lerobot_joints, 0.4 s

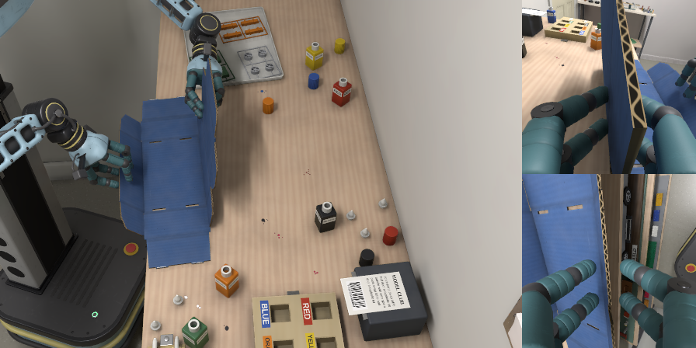R joints 18 37 -85 116 -9 -67 -111, 304 -41 867, 49 20 -85, -78 -32 -53, 21, tips 19 -19 131, 19 18 131, -19 18 131, -19 -18 130. L joints 0 42 -29 80 131 -51 -12, 427 154 924, 33 -90 -27, -92 -38 14, 0, tips 18 7 131, 19 -6 129, -19 -5 130, -19 7 131. Torso joints 863. Base. Camera 869 -771 1903, -20 61 -77, 95 31 0
{"right_j1.pos": 17.8, "right_j2.pos": 37.0, "right_j3.pos": -85.1, "right_j4.pos": 115.9, "right_j5.pos": -9.3, "right_j6.pos": -66.6, "right_j7.pos": -111.0, "right_grip.pos": 19, "right_thumb_x.pos": 18.5, "right_thumb_y.pos": -19.3, "right_thumb_z.pos": 130.7, "right_index_x.pos": 18.6, "right_index_y.pos": 17.8, "right_index_z.pos": 130.8, "right_middle_x.pos": -18.6, "right_middle_y.pos": 18.1, "right_middle_z.pos": 130.5, "right_ring_x.pos": -18.6, "right_ring_y.pos": -18.1, "right_ring_z.pos": 130.5, "left_j1.pos": 0.1, "left_j2.pos": 41.7, "left_j3.pos": -29.0, "left_j4.pos": 80.5, "left_j5.pos": 130.7, "left_j6.pos": -51.2, "left_j7.pos": -12.5, "left_grip.pos": 0, "left_thumb_x.pos": 18.5, "left_thumb_y.pos": 6.7, "left_thumb_z.pos": 131.3, "left_index_x.pos": 18.6, "left_index_y.pos": -5.6, "left_index_z.pos": 129.1, "left_middle_x.pos": -18.6, "left_middle_y.pos": -5.5, "left_middle_z.pos": 130.5, "left_ring_x.pos": -18.6, "left_ring_y.pos": 6.9, "left_ring_z.pos": 131.1, "t1.pos": 863.4, "forward.pos": 0.0, "left.pos": 0.0, "turn_left.pos": 0.0}

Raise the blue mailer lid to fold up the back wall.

{"right_j1.pos": 20.2, "right_j2.pos": 36.4, "right_j3.pos": -84.3, "right_j4.pos": 115.5, "right_j5.pos": -2.8, "right_j6.pos": -67.7, "right_j7.pos": -114.8, "right_grip.pos": 20, "right_thumb_x.pos": 18.5, "right_thumb_y.pos": -18.7, "right_thumb_z.pos": 130.9, "right_index_x.pos": 18.6, "right_index_y.pos": 19.1, "right_index_z.pos": 130.2, "right_middle_x.pos": -18.6, "right_middle_y.pos": 19.7, "right_middle_z.pos": 130.7, "right_ring_x.pos": -18.6, "right_ring_y.pos": -18.6, "right_ring_z.pos": 131.2, "left_j1.pos": 0.2, "left_j2.pos": 41.8, "left_j3.pos": -29.2, "left_j4.pos": 80.6, "left_j5.pos": 130.5, "left_j6.pos": -51.0, "left_j7.pos": -12.3, "left_grip.pos": 0, "left_thumb_x.pos": 18.4, "left_thumb_y.pos": -11.8, "left_thumb_z.pos": 122.0, "left_index_x.pos": 18.6, "left_index_y.pos": 27.5, "left_index_z.pos": 101.7, "left_middle_x.pos": -18.6, "left_middle_y.pos": 26.5, "left_middle_z.pos": 106.5, "left_ring_x.pos": -18.6, "left_ring_y.pos": -27.9, "left_ring_z.pos": 105.2, "t1.pos": 863.3, "forward.pos": -0.1, "left.pos": -0.2, "turn_left.pos": 0.0}
